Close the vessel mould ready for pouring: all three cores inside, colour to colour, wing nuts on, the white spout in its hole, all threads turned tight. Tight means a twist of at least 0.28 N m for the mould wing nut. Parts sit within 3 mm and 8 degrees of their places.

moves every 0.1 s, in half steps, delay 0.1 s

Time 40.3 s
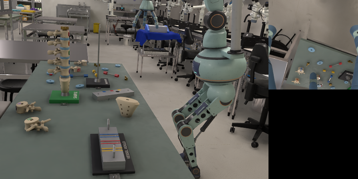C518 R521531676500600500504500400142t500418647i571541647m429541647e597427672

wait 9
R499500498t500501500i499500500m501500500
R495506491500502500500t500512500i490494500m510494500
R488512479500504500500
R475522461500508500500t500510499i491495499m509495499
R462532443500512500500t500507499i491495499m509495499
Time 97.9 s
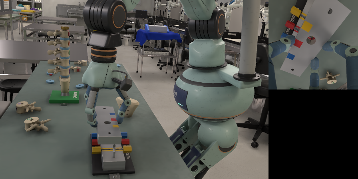C518 R485571401500600500402500481049t500454647i521516644m479516644e525463463

hold
R507500502500500497500
R514502504
R515504506499500496500
R514502504
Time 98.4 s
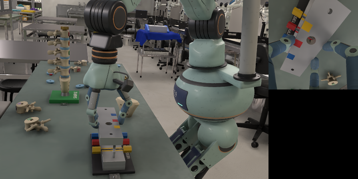C518 R487572401501600500402501481049t500454647i521516644m479516644e525462463

R508500504500500497500
hold
hold
R500496500
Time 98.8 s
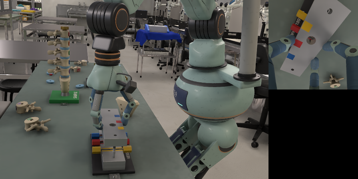C518 R489573402502600500402502481049t500454647i521516644m479516644e525462463

hold
R500498500
R500500500
R500502500
R500502500
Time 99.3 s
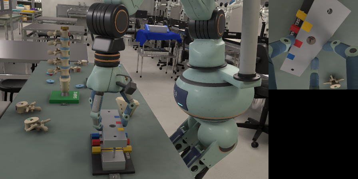C518 R489574402502600500402502481049t500454647i521516644m479516644e525463463

R501504502
R501504502
hold
hold
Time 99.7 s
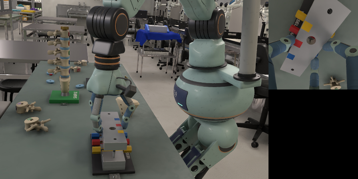C518 R489575402502600500402502481049t500454647i521516644m479516644e525464463

R500496500
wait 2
R500496500501500502500
R502498499502500503500
R504500499504500505500
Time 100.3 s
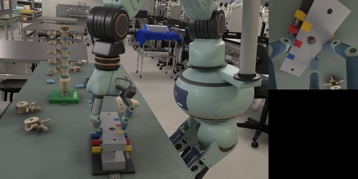C518 R489576402501600500402501481049t500454647i521516644m479516644e525464462

R504500499505500506500
R505500496504500505500
R503502498502500503500
R502506499
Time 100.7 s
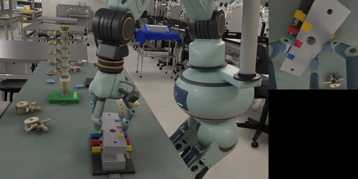C518 R489577402497600503402498481049t500454647i521516644m479516644e526464461

R502508499
R502510499
R502510499498500497500
R500510500496500495500
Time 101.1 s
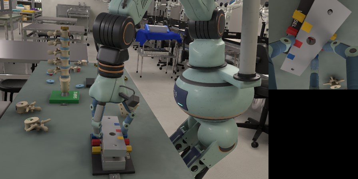C518 R489579402497600503402498481049t500455647i521516644m479516644e526465460

R498508501497500492500
R498506501497502492500
R498504501496502495500
R498502501498500497500
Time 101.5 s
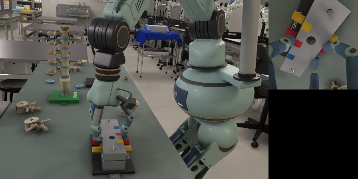C518 R489582402501600501402502481049t500454647i521516644m479516644e524467460

R498500501
R498498501499500498500
hold
R501496502
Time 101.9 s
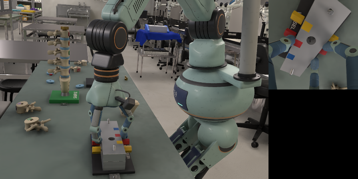C518 R488583402503600500402502481049t500454647i521516644m479516644e523468461

hold
R500500500t500523494i500489498m500490499
R500498500t500508499i500496500m500496500
R501494502t500499500i501500500m499500500
R500488500t500497500i503501500m497501500
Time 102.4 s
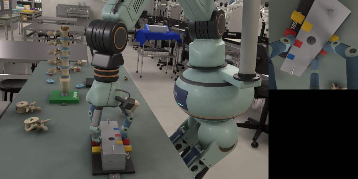C518 R489582402503600500402502481050t500454647i521517645m480517644e523468461

R500478500t500495500i505502500m495502500
R500462500t500488499i522510501m478510501
R501456502t500491500i520508502m479509502
R500462500t500498499i516506501
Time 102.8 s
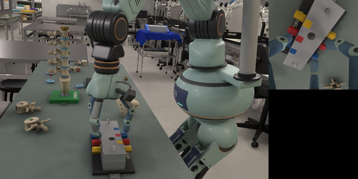C518 R489575402503600499402502481081t500443647i537524646m463524646e525463463

R500476500t500506500
R500488500i503501500m497500500
hold
Ri502500500
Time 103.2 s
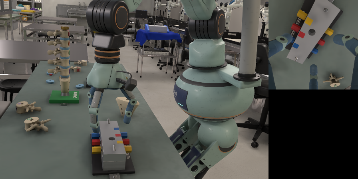C518 R489572402503600500402503481086t500448647i544526646m456526646e525462464

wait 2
R502508499501500504500
R503518498499500508500
R506532498499502511500
R506540498498502517500
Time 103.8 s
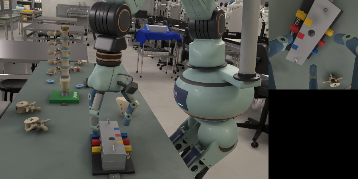C518 R489575402498600499402498481087t500448647i545526646m456526646e526462462

R506534498498500514500
R504522499499500508500
R501512502499500506500
R500506503
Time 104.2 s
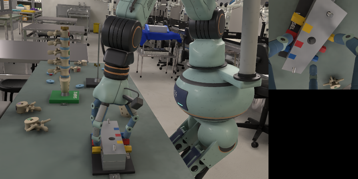C518 R490581401490600498402490482087t500448647i545526646m456525646e527463461

R498504504
R498504504
R500502503
R500502503
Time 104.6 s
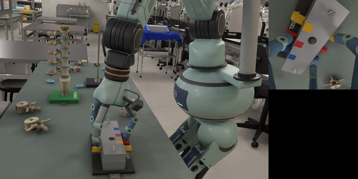C518 R489581402489599498402489482087t500448647i545526646m456525646e527463461

R500498503
R498496501500500500500
R498494497497500492500
R497494492494500482500
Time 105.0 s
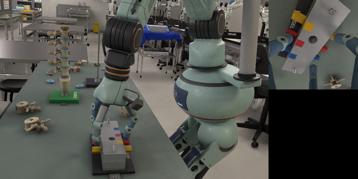C518 R489581402490599498402490482087t500449647i545526646m456525646e527463461

R495500494493500478500
R496506495493498478500
R499508496494498487500
R502506496
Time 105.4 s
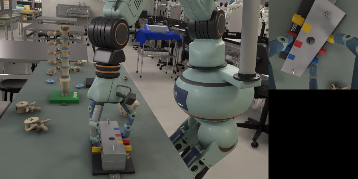C518 R489581401506600493402504481087t500449647i545526646m456525646e523466463

R502504496
R501502494
Rm500500501
R500502497
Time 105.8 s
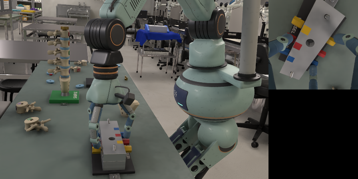C518 R489582400506600492402505481088t500449647i545526646m455526646e523466462

R502498499
R502494499
R500488500
R500480500
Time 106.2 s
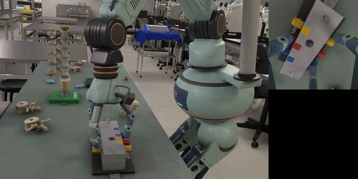C518 R490581400506600492402505481087t500449647i545526646m455526647e523466462

R500466500505500503500
R500456497510500510500
R500462497510500510500
R500476500509502508500
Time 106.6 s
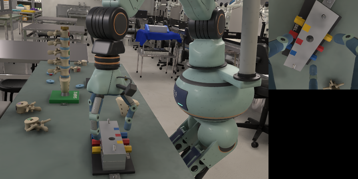C518 R490574400503600496402502481087t500449647i545526646m455526647e525463463

R500490500
hold
hold
R502496512t500506500i495497501m505497500
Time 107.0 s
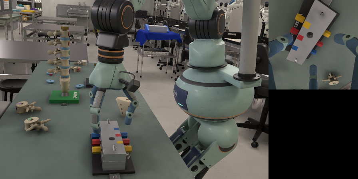C518 R489571400499600500402499482087t500449647i545526646m455526647e527462463

R501492527t500512500i489494501m510494500
R503492556500498500500t500512500m510494500
R505494580t500512500i490494500m510494500
R507496599502496499500t500512500i489493500m511494500
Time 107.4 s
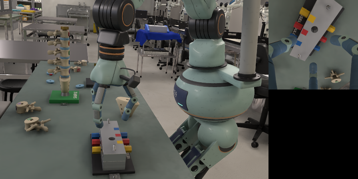C518 R490570406499600500402499482069t500459647i537521647m463522647e527457467

R508498606502492499500t500513500i489493500m511494500
R507500609502488499500t500511500i489494500m511493500
R507500609502484499500t500506499i494497499m505497499
R506498607502482499500t500501499i498499499m503498499
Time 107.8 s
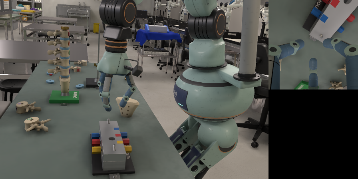C518 R491569429500600500403500476040t500473647i525514647m475515647e528447479

R506498610500482500500t500506498i493496497m507496497
R506500607500484500500t500501500i498499500m502499500
R509500611503484500500t500506498i492495497m508496497
R509498611503484500500t500498501i501501501m498501501
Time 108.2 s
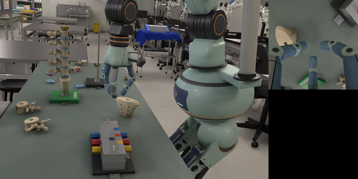C518 R492569453500600499407499463028t500478646i519511645m481511645e530439492

R507498609502482499500i502501501m499501501
R506500610502482499500m497502502
R506500610503484500500
R506498607503484500500
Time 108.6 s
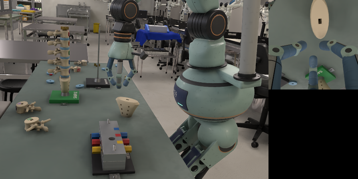C518 R493569477500600499413499451030t500477646i519511646m480512646e533434503

R506498610502482499500
R506500607502482499500
R506500610503482500500
R506500610503484500500
